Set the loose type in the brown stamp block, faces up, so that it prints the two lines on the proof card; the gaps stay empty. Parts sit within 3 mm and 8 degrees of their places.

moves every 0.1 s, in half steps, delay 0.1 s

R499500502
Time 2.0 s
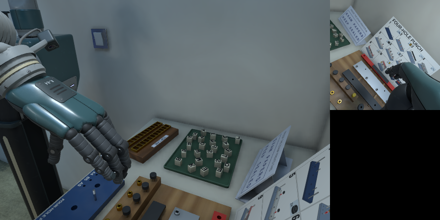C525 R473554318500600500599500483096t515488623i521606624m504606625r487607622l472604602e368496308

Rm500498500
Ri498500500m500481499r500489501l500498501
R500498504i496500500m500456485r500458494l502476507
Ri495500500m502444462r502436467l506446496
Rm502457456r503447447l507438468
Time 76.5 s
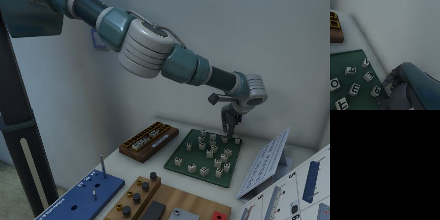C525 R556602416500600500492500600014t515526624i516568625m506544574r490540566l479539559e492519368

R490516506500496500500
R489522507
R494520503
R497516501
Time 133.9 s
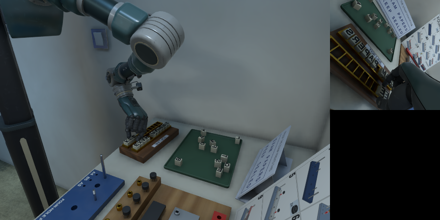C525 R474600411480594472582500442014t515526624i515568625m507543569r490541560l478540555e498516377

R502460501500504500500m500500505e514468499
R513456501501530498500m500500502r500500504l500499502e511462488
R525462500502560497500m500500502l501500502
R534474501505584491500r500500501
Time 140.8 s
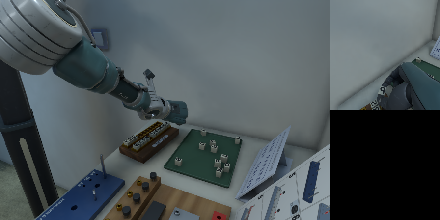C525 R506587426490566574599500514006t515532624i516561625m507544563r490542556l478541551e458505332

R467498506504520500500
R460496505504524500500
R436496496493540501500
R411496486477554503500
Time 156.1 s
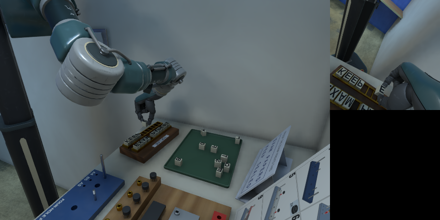C525 R484595426500600500417500556006t515533624i516562625m506545563r490542556l478541551e468527349

hold
hold
R505500503500504500500
R510504506500506500500
R509510505500506500500
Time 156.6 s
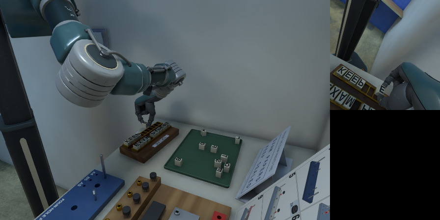C525 R485595427500600500419500558006t515533624i516562625m506545563r490542556l478541551e468527349

R502514504
R499514502
R497512501
R496512502
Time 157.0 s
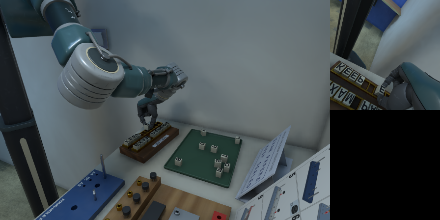C525 R486598427500600500419500559006t515533624i516562625m506545563r490542556l478541551e467529350

R495510504
R498508503
R498506499
hold
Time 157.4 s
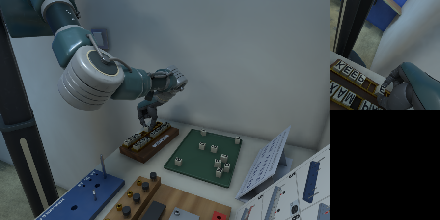C525 R485600428500600500419500559006t515532624i516562625m506545563r490542556l478541551e467530351

hold
hold
R497500501
R497502501t501509498i501492498
Rt500503499i500497499
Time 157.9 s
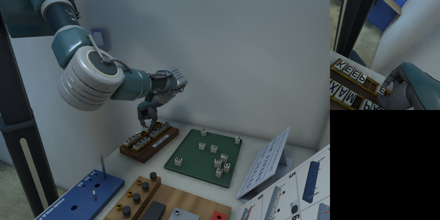C525 R485601427500600500419500559006t515532624i516562625m506545563r490542556l478541551e467530351

Rt500499500i500501500
Rt500499500i500501500
Rt500498500i500502500
Rt500498500i500502500
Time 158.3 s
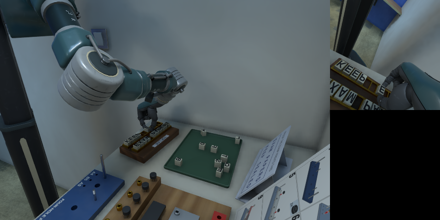C525 R485601427500600500419500559009t515530624i516565625m506545563r490542556l478541551e467530351

Rt500498500
Rt500497500m500499503r500499502l500499501
R497496501i500501500m500499507r501497503l501498505
R499480502t500498500m500498507r500498506
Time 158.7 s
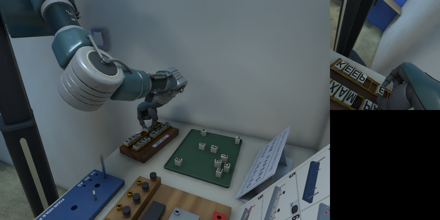C525 R485601427500600500419500559013t515528624i516566625m506544566r490541558l478540552e467530351

R504462500501502498500t500498500i499501500m500498505r500499504
R535450499505514496500m500499504r500500503
R567450499508528493500m500500502r500500502l500500502
R601464500514538487500m500500502r500500502
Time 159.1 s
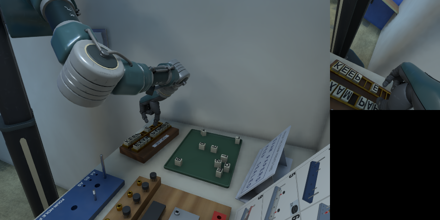C525 R495591428504600504427500569014t515526624i515568625m507542572r490540562l479539557e468526348

R616482499517544482500m500501502r500500502
R625496499517546478500r500500502l500500502
R624506501516546477500r500500502
R620516504514546476500r500500502
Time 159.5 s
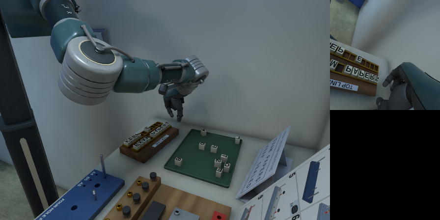C525 R521591428520597511452500588014t515526624i515568625m507543573r490540565l478539559e468527349

R611528503511544476500l501500501
R586540503505534482500
R558546503501522489500
R529542502501512494500
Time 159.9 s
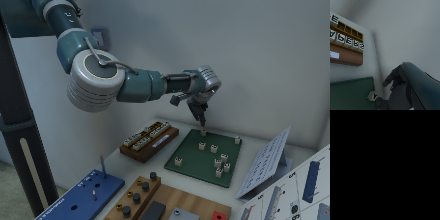C525 R538599428532594509472500596015t515526624i515568625m507543573r490540566l479539559e468533355

R508530502
R496516500
hold
R497500501
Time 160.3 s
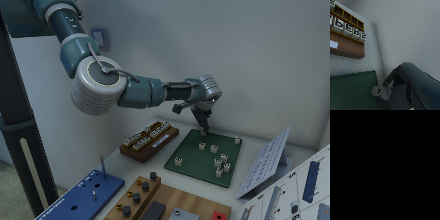C525 R538602428533594510473500596015t515526624i515568625m507543573r490540566l479539559e467536357

hold
hold
R501504507
R503510511
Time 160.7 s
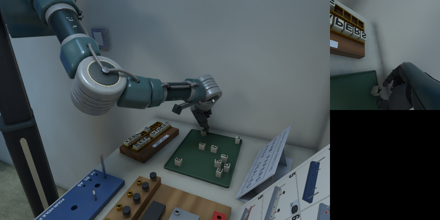C525 R539602428533594510473500596015t515526624i515568625m507543573r490540566l479539559e468536358

R503518511
R502520505
R499516502
R496512500t500502500i500498500
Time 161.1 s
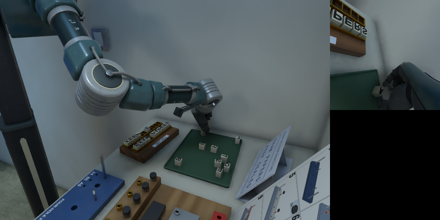C525 R539606429533594509473500596015t515526624i515568625m507543573r490540566l479539559e468538360

Rt500504500i500496500
hold
Rt500504500i500496500
Rt500503500i500496500
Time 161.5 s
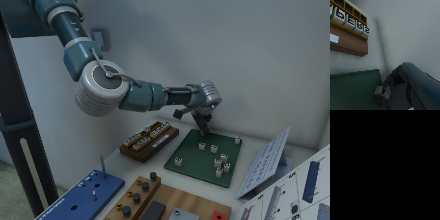C525 R539607429533594509473500596009t515530624i515564625m507543574r490540566l479539559e468538361

Rt500503500i500496500
Rt500501500i500498500
Rt501505498i501494498m500500499r500500499l500500499
Rt501510497i502490496m500500497r500500497l500500497
Rt501512496i502488496l501500497
R497496501t501512497m500500497r500500497
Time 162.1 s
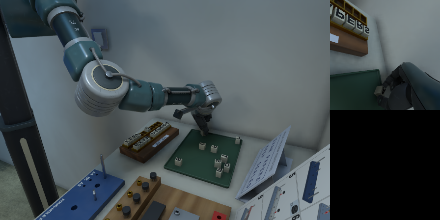C525 R539607429533594509473500596006t515531624i516561625m507543572r490540564l479539558e468538361

R497480501m500500497r500500497l501501497
R496458500500498500500m500500497
R479434500500492500500m500500497r500500497
R457420499500484500500m500500497r500500497l500500498
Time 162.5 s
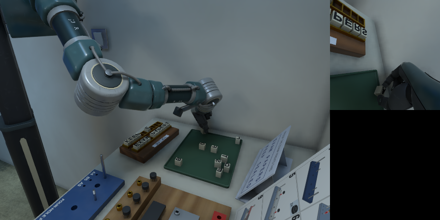C525 R539602429533594510472500596006t515531624i516561625m507544568r490540561l479540555e468535357

R425428499498472499500
R397446499500462500500m500500497r500501498l500500498
R378466500500456500500
R374478500500454500500
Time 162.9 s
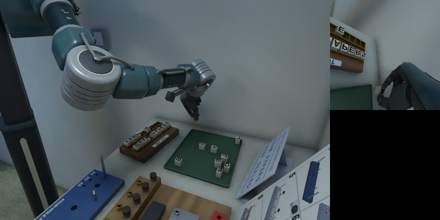C525 R523589429531594516453500588006t515531624i516561625m507544565r491540558l479540552e464527346

R373492501499454502500m500501498r499501499l500501499
R374502502499454502500
R384512501502456501500
R399520500502460501500r500501499l500501499
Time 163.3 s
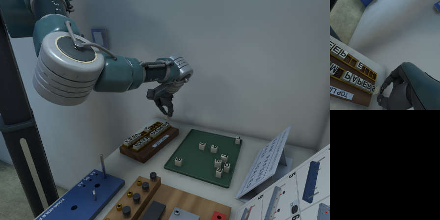C525 R495587430523594526425501566007t515531624i516561625m507545563r490541557l479541551e460522341

R428530501499472502500
R460534502499484502500
R485530503
R495522502
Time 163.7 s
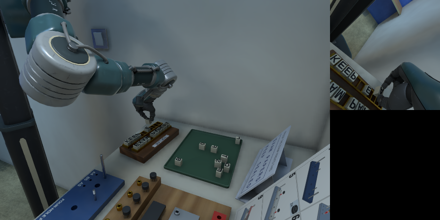C525 R485593430519594528417500555007t515531624i516561625m507545563r490542556l478542551e458524341

hold
hold
hold
R510492503487506511500
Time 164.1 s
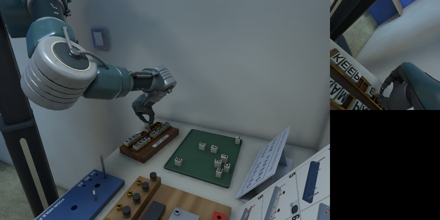C525 R485595430519594528417500555007t515531624i516561625m507545563r490542556l478542551e457525341

R520488505476512521500
R520496505480510519500
R507510504
R497516501
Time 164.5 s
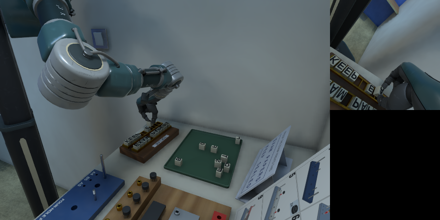C525 R488595430509598517420497560007t515531624i516561625m507545563r490542556l478542551e463527346

R497512501
R497510505
R498510508
R497508505
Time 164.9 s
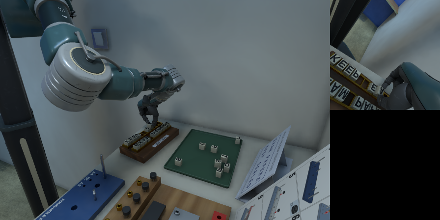C525 R488598431509598517420497560007t515531624i516561625m507545563r490542556l478542551e462529347

R498506499
hold
R498502499
hold
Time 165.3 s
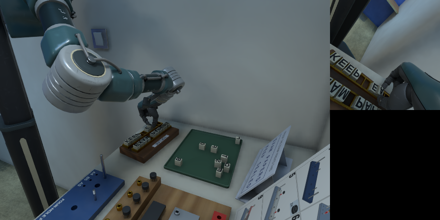C525 R488598430509598517420497560007t515531624i516561625m507545563r490542556l478542551e462529347

hold
hold
R497502501
R497506501t501509498i501492498r500501500
Rt500503499i500497499
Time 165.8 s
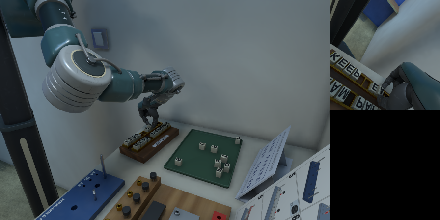C525 R487599430510598517420497560007t515531624i515562625m507545563r490542556l478542551e462529347

Rt500499500i500501500r500499500
Rt500498500i500501500r500499500
Rt500498500i500502500
Rt500498500i500502500
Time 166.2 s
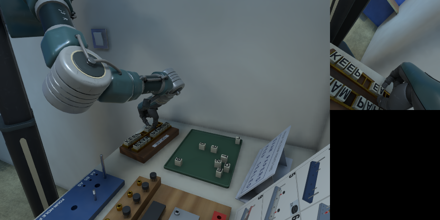C525 R488599430510598517420497560009t515529624i515563625m507545563r490542556l478542551e462529347

Rt500498500i500502500
Rt500498500i500502500m500499503r500499502l500499502
Rt500498500i500502500m500499507r500499503l501498505
Ri500502500m500498507r500499507l500499504
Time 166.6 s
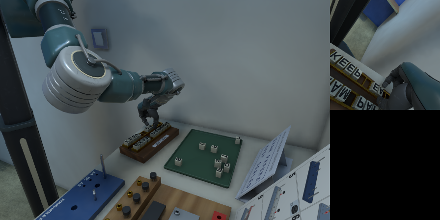C525 R488599431510598517420497560012t515527624i515566625m507544564r490541557l478541552e462529347

R499496502m500498505l500499503
R500480500m499500505r500500504l500500502
R505460498498504499500m499501504r500500503
R537452491497520501500l500500502
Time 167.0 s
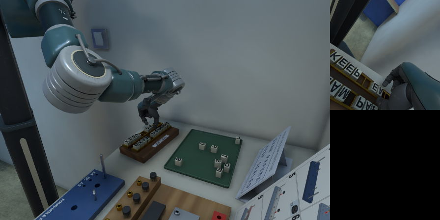C525 R488597431510598517420497560013t515526624i515568625m506542572r490540563l478540556e463527346

R572454486496538502500r500500502
R604466479495552504500l500500502
R619478478494556506500
R626490477493558508500m500500501l501499502
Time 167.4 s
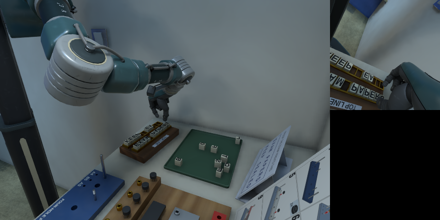C525 R507589426511599510443498582014t515526624i515568625m506543573r490540566l478540558e466524346

R627494475493558508500l501500501
R627500475495558509500l501500501
R627504475496558507500
R627510475498558508500
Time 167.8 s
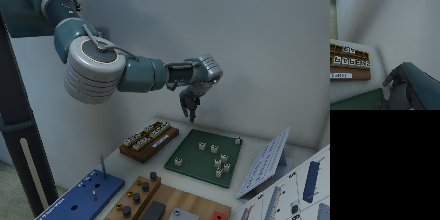C525 R533589421507600503481499598014t515526624i515568625m506543574r490540566l479539559e472527352

R625512474498558508500
R622520475500558509500
R614528477498556508500
R590538482500544504500
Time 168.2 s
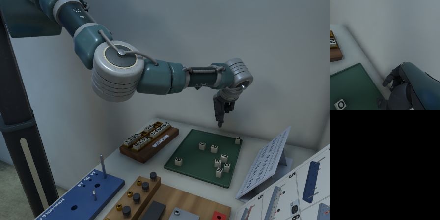C525 R558593415501600501521499598014t515526624i515568625m506543574r490540566l479539559e481530364

R561542489499530502500
R528540495498516499500
R507528499
R497514501
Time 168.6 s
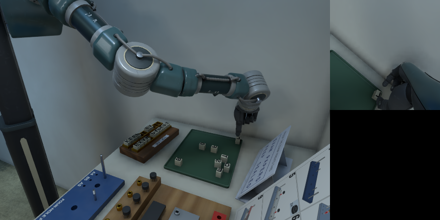C525 R567601414499600500535500594014t515526624i515568625m506543574r490540566l479539559e485531372

hold
hold
hold
R502510501
R504518500
